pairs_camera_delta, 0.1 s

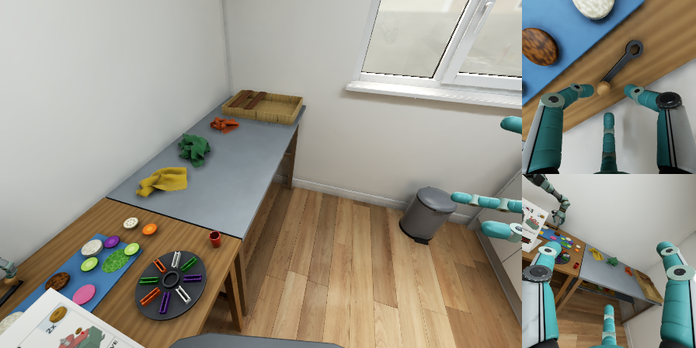R 314 14 308, -86 -26 43, 50 -62 61, 142, tips 0 -82 147, 71 41 147, -71 41 147. L -718 272 599, -6 75 65, -43 57 -70, 52, tips 0 34 147, 29 -17 147, -30 -17 147. Base. Camera 669, 0 -77 -63

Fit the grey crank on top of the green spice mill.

R: position x=+0 y=+0 z=+0 rotation rx=+0.0 ry=+0.0 rz=+0.1 | L: position x=+1 y=+5 z=+8 rotation rx=-0.5 ry=-0.3 rz=+0.4 grip=-2 thumb thumb_x=+0 thumb_y=-1 thumb_z=-1 index index_x=-2 index_y=+1 index_z=+0 middle middle_x=+1 middle_y=+1 middle_z=+0 | base forward=+0 left=+0 turn_left=+0.0
